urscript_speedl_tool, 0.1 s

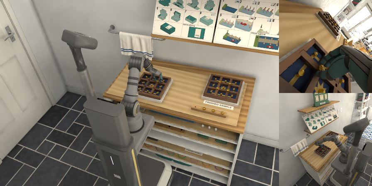R 3 1273 1481, 4 100 -3, 91 -4 -42, 21, tips 12 19 105, 18 53 106, 3 54 106. Base. Camera 1341, -7 68 73, 99 11 0

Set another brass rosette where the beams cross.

speedl(in_tool([-0.021, 0.080, -0.077, 0.00, 0.00, 0.00]), a=5)
rq_move(164)
set_thumb([-0.001, 0.012, -0.005])
set_index([0.000, 0.000, 0.000])
set_middle([0.000, 0.000, 0.000])
set_base([0.000, 0.000, 0.00])
